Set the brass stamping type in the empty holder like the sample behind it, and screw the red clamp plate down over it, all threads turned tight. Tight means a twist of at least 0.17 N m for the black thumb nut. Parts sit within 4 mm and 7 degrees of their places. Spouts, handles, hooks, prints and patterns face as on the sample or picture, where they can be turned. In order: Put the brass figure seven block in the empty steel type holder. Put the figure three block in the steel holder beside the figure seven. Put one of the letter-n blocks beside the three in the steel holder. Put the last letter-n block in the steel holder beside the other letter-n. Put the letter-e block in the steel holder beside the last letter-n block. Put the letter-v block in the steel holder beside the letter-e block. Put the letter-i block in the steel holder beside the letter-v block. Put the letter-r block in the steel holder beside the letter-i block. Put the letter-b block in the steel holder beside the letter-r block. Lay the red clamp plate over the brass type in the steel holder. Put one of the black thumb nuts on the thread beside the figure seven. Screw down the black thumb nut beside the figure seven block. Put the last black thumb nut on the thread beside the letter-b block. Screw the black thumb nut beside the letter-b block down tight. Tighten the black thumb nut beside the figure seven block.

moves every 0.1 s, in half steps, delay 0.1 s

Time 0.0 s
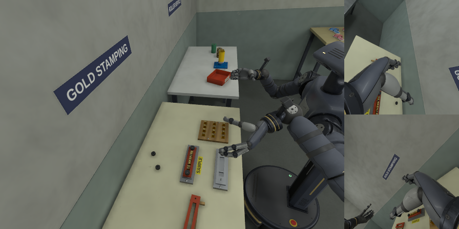C541 R589635478457483411414480546096t515488623i521606624m504606625r487607622l472604602e679708535 L534618354406511533526462589096t515512623i521394624m504394625r487393622l472396602e616634296

hold
R500498500 L500498500
R500490500e500490500 L500490500e500490500
R500482500e502480500 L500480500e500482500
R500472500e502472500 L500472500e500474500
R500466500e502464500 L502466500e500466500
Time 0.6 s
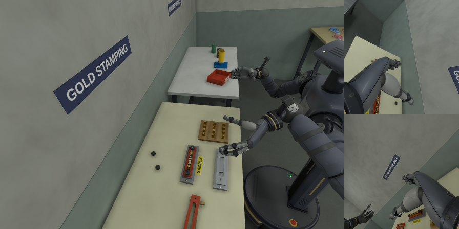C541 R589633478457483411414480546096t515488623i521606624m504606625r487607622l472604602e678706535 L534617354406511532526462589096t515512623i521394624m504394625r487393622l472396602e616632296

R500456500e498458500 L500458500e502456500
R502450500e494456500 L500450500e504448502
R502450500e492456502 L500448500e504446502
R500456500e496458502 L502454502e502454500
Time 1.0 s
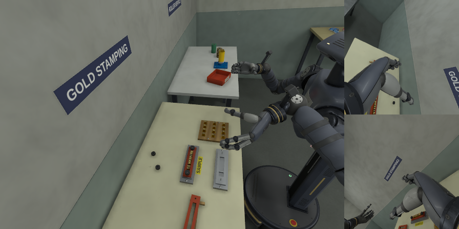C541 R589624478457483411414480546096t515488623i521606624m504606625r487607622l472604602e678697535 L534609354406511532526462589096t515512623i521394624m504394625r487393622l472396602e616622296

R500460500e500460500 L500460502e500460500
R500460500e500460500 L500460500e498462500
R500462500e502462498 L500462500e498464500
R500460500e500460498 L500460500e500460500
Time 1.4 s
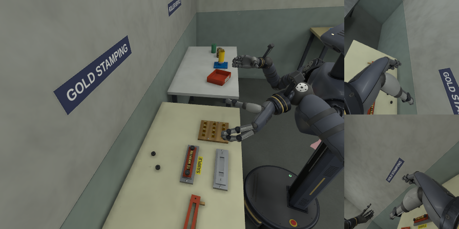C541 R589615478457483411414480546096t515488623i521606624m504606625r487607622l472604602e677688535 L534598354406511532526462589096t515512623i521394624m504394625r487393622l472396602e617613296

R500456500e498458500 L500458500e500458500
R500458500e500458500 L500458500e500460500
R500460500e502458500 L500458500e500460500
R500458500e500458500 L500456500e500456500
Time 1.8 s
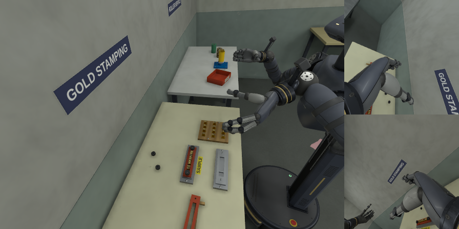C541 R589604478457483411414480546096t515488623i521606624m504606625r487607622l472604602e677679535 L534588354406511532526462589096t515512623i521394624m504394625r487393622l472396602e617604296

R500458500e502458500 L500458500e500458500
R502458500e502458500 L502460500e500460500
R500458500e500458500 L502458500e500458500
R500458500e500458500 L500458500e500458500
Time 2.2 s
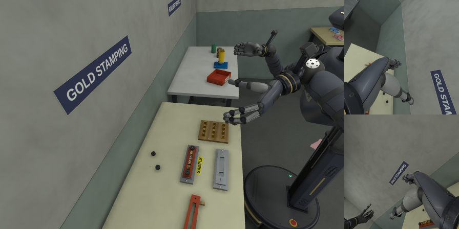C541 R589595478457483411414480546096t515488623i521606624m504606625r487607622l472604602e677669535 L534579354406511532526462589096t515512623i521394624m504394625r487393622l472396602e617594296

R500458500e500458500 L500458500e498458500
R500458500e500458500 L500458502e500458500
R500460500e502460500 L500460502e500458500
R500460500e502460500 L500460500e500460500
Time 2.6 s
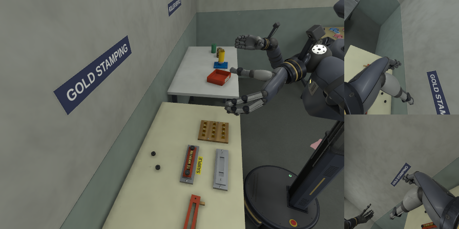C541 R589587478457483411414480546096t515488623i521606624m504606625r487607622l472604602e677660535 L534571354406511532526462589096t515512623i521394624m504394625r487393622l472396602e617585296

R502458500e500460500 L500458500e500460500
R502458500e500460500 L500458500e500460500
R500460500e500460500 L500460500e500460500
R500464500e504462498 L500462500e498464500
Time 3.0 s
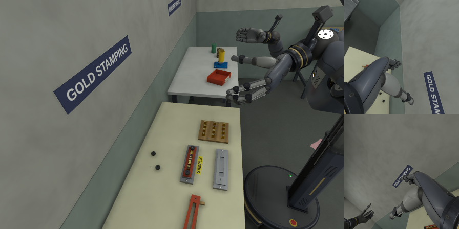C541 R589577478457483411414480546096t515488623i521606624m504606625r487607622l472604602e677651535 L534561354406511532526462589096t515512623i521394624m504394625r487393622l472396602e617576296

R500470502e510464498 L500470500e496472498
R500478500e510472498 L500478500e496482498
R500488500e504484498 L502488500
hold
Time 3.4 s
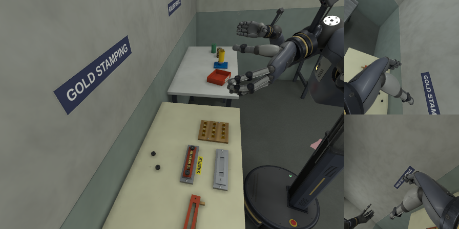C541 R589570478457483411414480546096t515488623i521606624m504606625r487607622l472604602e679643535 L534554354406511533526462589096t515512623i521394624m504394625r487393622l472396602e616570296

hold
B500500501
B500500510
B500500526
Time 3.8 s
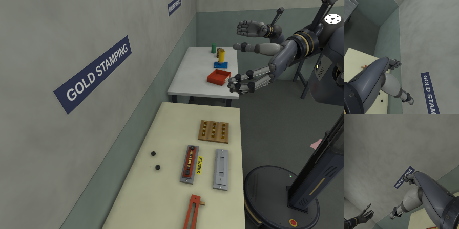C541 R589570478457483411414480546096t515488623i521606624m504606625r487607622l472604602e679643535 L534554354406511532526462589096t515512623i521394624m504394625r487393622l472396602e616569296

L500498496 B500500543
R500498494 B500500551
L502500494 B500500549
B500500536
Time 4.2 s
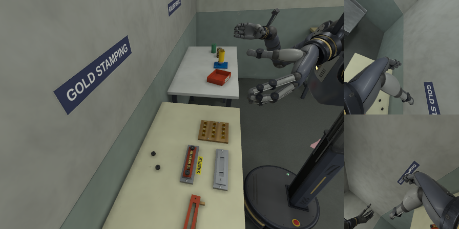C541 R583570468467483407409480536096t515488623i521606624m504606625r487607622l472604602e665643534 L542553338403511522516462591096t515512623i521394624m504394625r487393622l472396602e630570289

B501500516
R500500508 L498498508 B507500502
B521500498
B536500499
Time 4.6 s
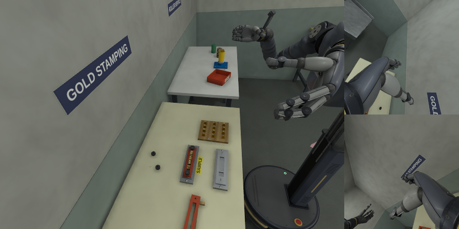C541 R579569460474483405407480530096t515488623i521606624m504606625r487607622l472604602e656643533 L548554328402511515510462592096t515512623i521394624m504394625r487393622l472396602e637570286

B548500499
R480506500 B554500499
B556500500
B552500500
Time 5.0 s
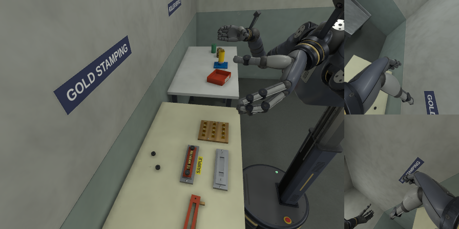C541 R564569465473483405407480530096t515488623i521606624m504606625r487607622l472604602e638643537 L532553333402511516510462592096t515512623i521394624m504394625r487393622l472396602e618569291

B542500500
B529500500
B514500500
hold
